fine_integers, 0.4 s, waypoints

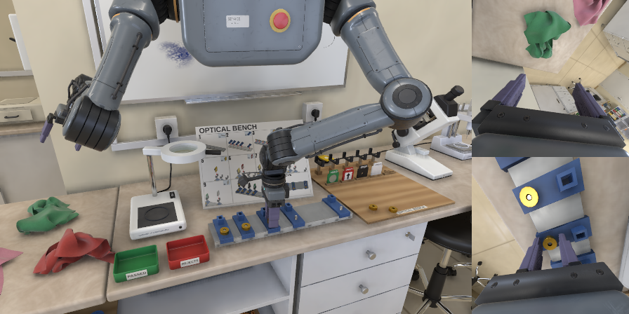R -60 -63 49, 0 0 -100, 100 -2 0, 34. L 191 592 257, 0 57 -82, -48 72 50, 94. Base. Camera -766 142 562, 91 -13 -39, -14 -99 -2
-5988,-6309,4936,-22453,-21928,16,3447,19102,59166,25685,-7044,27793,8663,9400,0,0,0

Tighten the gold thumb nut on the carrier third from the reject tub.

-6016,-6231,4861,-10525,-29591,1,3447,19083,59185,25679,-7049,27793,8664,9400,-9,8,1
